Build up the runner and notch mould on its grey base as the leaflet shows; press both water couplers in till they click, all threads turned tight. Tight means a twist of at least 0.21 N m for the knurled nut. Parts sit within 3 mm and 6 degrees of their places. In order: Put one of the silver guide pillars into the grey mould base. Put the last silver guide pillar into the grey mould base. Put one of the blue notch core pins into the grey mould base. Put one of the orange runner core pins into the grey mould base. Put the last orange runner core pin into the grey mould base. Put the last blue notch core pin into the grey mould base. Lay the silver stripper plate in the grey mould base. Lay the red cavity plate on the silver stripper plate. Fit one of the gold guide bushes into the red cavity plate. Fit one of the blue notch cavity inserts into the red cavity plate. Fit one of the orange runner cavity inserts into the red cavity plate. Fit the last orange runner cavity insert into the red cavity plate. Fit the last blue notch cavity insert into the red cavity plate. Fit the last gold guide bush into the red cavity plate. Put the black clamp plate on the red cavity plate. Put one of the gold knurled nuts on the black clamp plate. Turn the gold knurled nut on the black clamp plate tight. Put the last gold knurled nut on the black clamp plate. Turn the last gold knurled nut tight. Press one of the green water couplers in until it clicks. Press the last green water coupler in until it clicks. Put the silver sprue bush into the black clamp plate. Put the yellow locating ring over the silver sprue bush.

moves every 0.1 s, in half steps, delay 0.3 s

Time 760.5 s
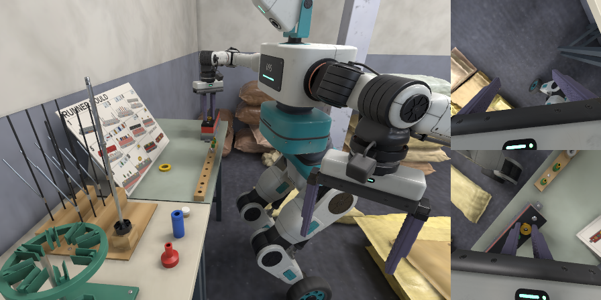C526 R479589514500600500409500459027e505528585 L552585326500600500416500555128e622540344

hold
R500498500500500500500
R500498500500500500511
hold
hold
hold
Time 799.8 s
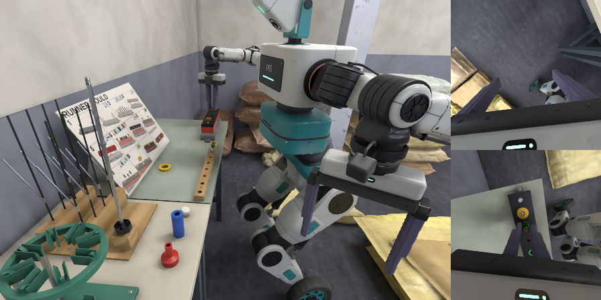C526 R481586546500600501591500458022e537526596 L552585326500600500416500555128e622539344

R501450486
R503456466500496500500
R504472444500492500500
R505486423500488498500
R506496407500488498500e410492470
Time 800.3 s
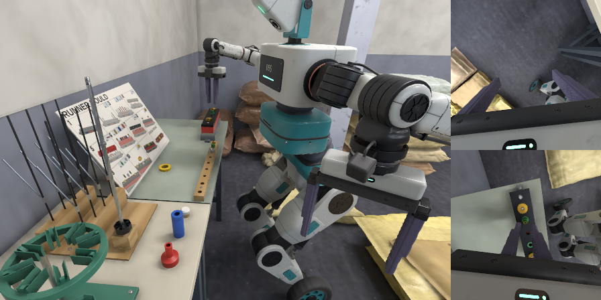C526 R481577544500600500591500459026e534526595 L552585326500600500416500555128e622539344

R505504401500488500500e406486463 Le498502500
R506508399500488500500
R508510399498486500500
R507512401498486500500
R505514401498488500500
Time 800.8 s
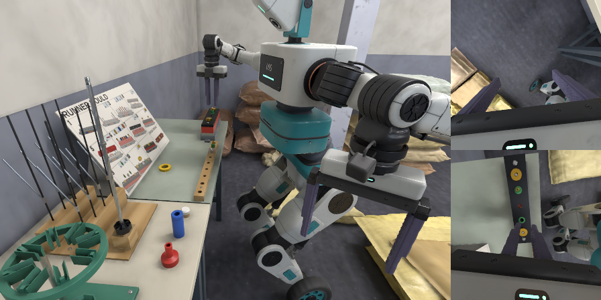C526 R483574520500600501595501470026e513524589 L552585326500600500416500555128e622539344

R505516401498488500500
R507520403498488500500
R507524405498488502500e439500415
R504534417498488502500e453508424
R502544435498488500500e468518442
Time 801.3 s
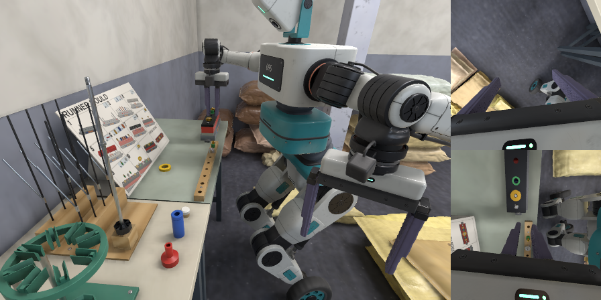C526 R485578493500600502598500482026e486523568 L552585326500600500416500555128e622539344

R501556459498492500500
R500560480498494502500
R500546492
R500528498
R500514500
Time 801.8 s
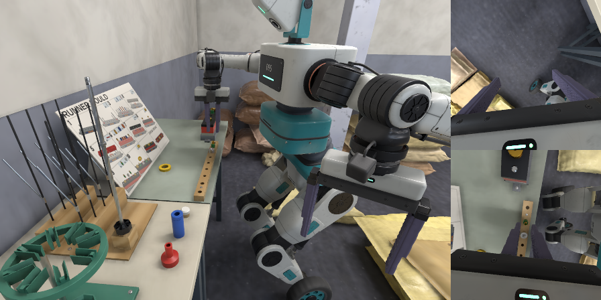C526 R486590475500600501600500491026e474527548 L552585326500600500416500555128e622539344

hold
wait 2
R500506500
R500514500
R500522502
R500524502
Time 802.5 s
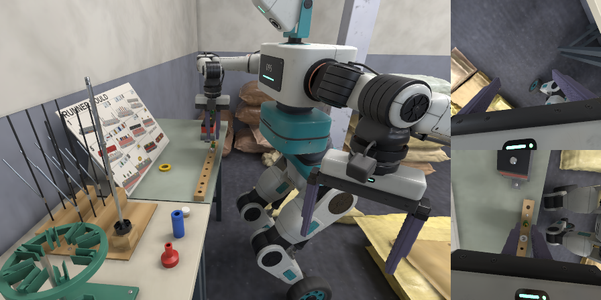C526 R486596474500600500600500492026e474531548 L552585326500600500416500555128e622539344

R500520500
R500514500
hold
hold
hold
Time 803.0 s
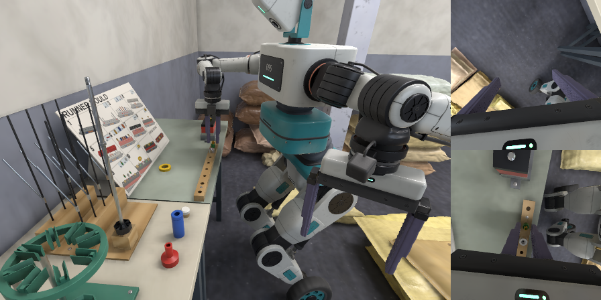C526 R486601474500600501600500492026e474534548 L552585326500600500416500555128e622539344

R500500500500500500474
hold
hold
hold
hold
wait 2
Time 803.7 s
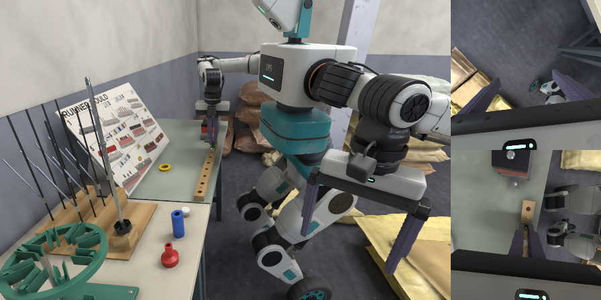C526 R486602474500600500600500492008e474534548 L552585326500600500416500555128e622539344

hold
R500488500
R500474500
R500452502
R498432510
R496422526
R494422546
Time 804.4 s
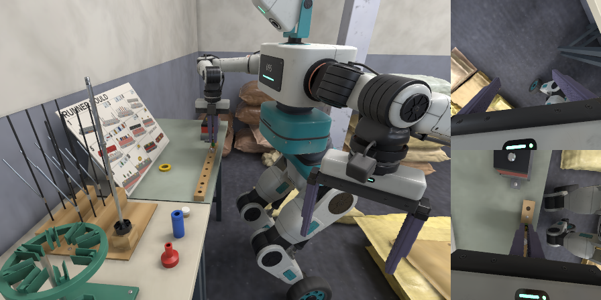C526 R486599474500600500600500492008e474533548 L552585326500600500416500555128e622539344

R492432566
R490446582e550476581
R488460590e561484585
R487470595
R487482597
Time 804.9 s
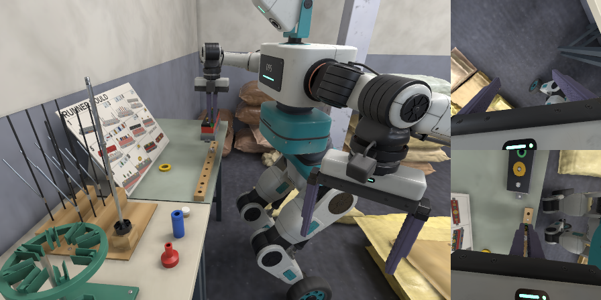C526 R484579484500600500600500492008e479523558 L552585326500600500416500555128e622539344

R489494598
R490510592
R489524579
R492538556
R495546534
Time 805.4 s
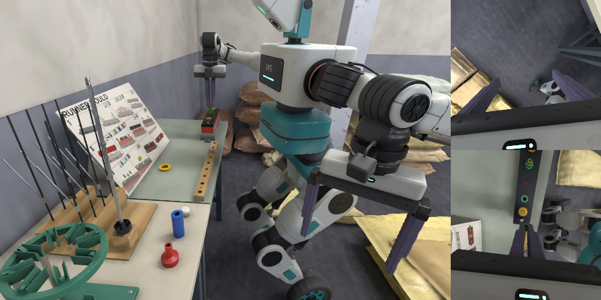C526 R481572510500600500600500492008e500523581 L552585326500600500416500555128e622539344

R497540516
R499528504
R500512500500500500500
R500504500
hold
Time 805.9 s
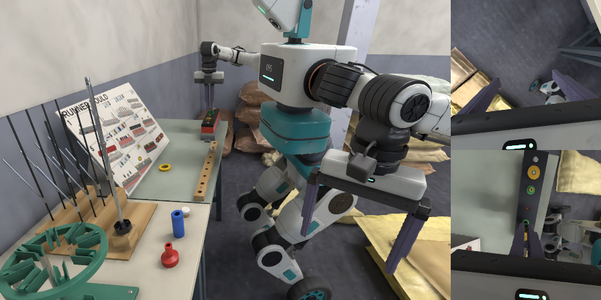C526 R479582524500600500600500492008e514527589 L552585326500600500416500555128e622539344

hold
R500500498
R500502498
R500506500
R500508500500502500500
R500506500500516500500
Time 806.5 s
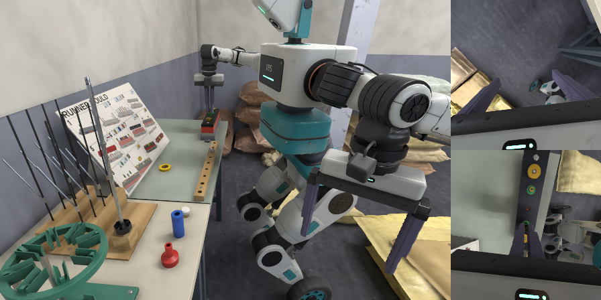C526 R479584524500600500600500492008e514527589 L552585326500600500416500555128e622539344

R500504500500530500500
R500504500500534500500
R500504500500534500500
R500502500500528500500
R500502500500520500500
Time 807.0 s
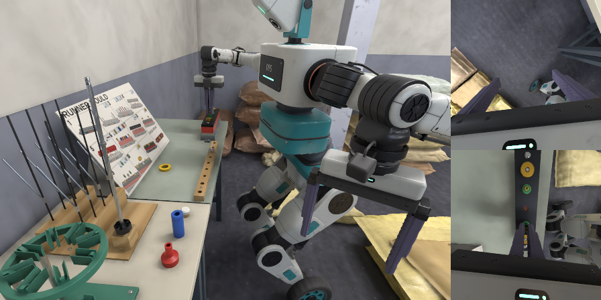C526 R479585524500600500597500477008e514527589 L552585326500600500416500555128e622539344

R500502500500512500500
hold
hold
R500506500
R500512500
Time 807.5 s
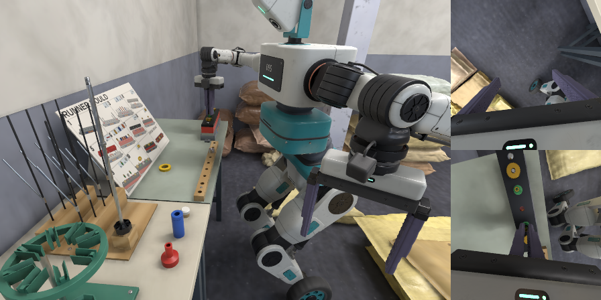C526 R479586524501600500591500458008e514527589 L552585326500600500416500555128e622539344

R500514500
R500518500
R500520500
R500520500
hold
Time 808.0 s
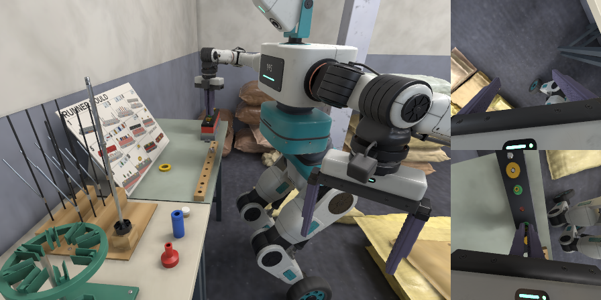C526 R479587524500600501591500458008e514528589 L553585326499600500416500555128e622539344

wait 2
R500516500
R500510500
R500504500
R500498500
R500494500
R500492500
hold
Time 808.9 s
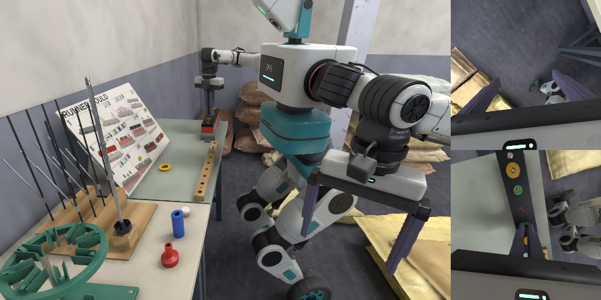C526 R479587524500600500591500458008e514528589 L553585326500600500416500555128e622539344

hold
R500492500500500500514
hold
hold
hold
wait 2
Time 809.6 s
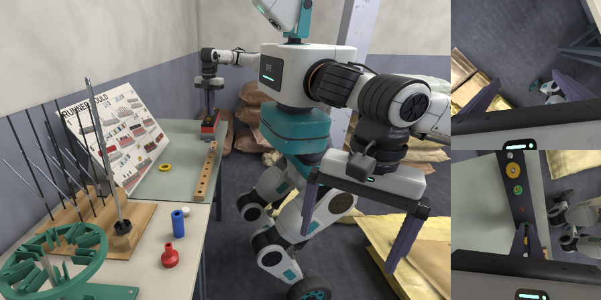C526 R479587524500600500591500458014e514528590 L552585326500600500416500555128e622539344

hold
hold
R500490498500500500518
R500476498
R499460494500498500500e489488494
R501452484500496500500e480484489
